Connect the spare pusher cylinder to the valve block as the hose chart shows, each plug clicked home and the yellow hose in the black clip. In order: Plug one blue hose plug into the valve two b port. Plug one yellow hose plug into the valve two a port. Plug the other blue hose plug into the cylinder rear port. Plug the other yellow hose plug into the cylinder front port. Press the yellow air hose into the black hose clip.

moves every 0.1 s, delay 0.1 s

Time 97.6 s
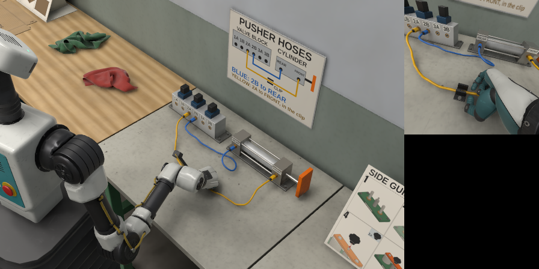C543 R499843550476590535582500557008t518531606i518563608m506544573r490539564l479539557e439803457

Rr500501501
R500496500t499492501i499508500m500500501r500501501l500500501
R501490499
R501482497501500501500t499495500
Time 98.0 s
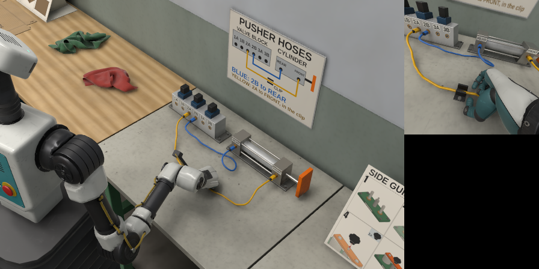C543 R499842550476590536582500557016t517525607i517569608m506544574r490540566l478539559e439803457

R501475495502500502500
R501471492505500504500
R501468488509500506500
R500469484513500509500
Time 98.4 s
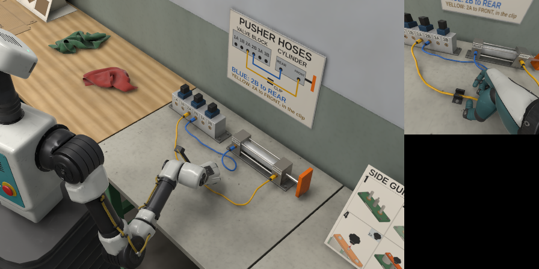C543 R499832547472587540582500557021t517522607i517572608m506544574r490540566l478539560e443801451

R498473482516499511500
R496477483517499512500
R496478484516500512500
R496479486514500511500
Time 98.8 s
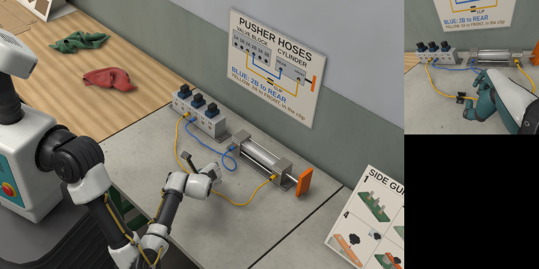C543 R498821541460571558582499557021t516522606i517572608m506544574r490540566l478539560e455791431

R497483489512500509500
R498489493508500507500
R499495497
R499498500501500501500
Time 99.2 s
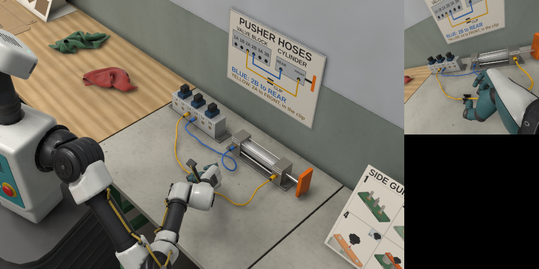C543 R497815537453557567582500557021t516522606i517572608m506544574r490540566l478539560e464779419

hold
hold
hold
hold
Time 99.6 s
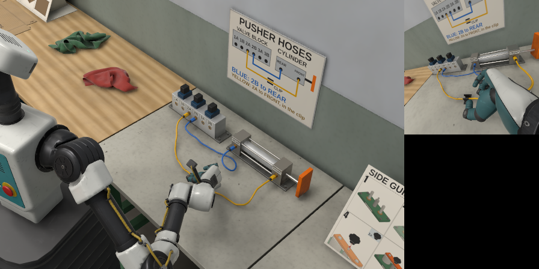C543 R497815537453557568582500557021t516522606i517572608m506544574r490540566l478539560e464778418

hold
hold
hold
hold
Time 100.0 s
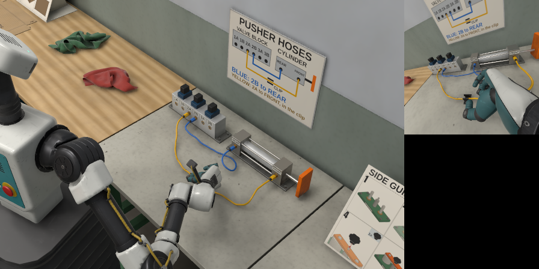C543 R497815537453557568582500557021t516522606i517572608m506544574r490540566l478539560e464778418

done
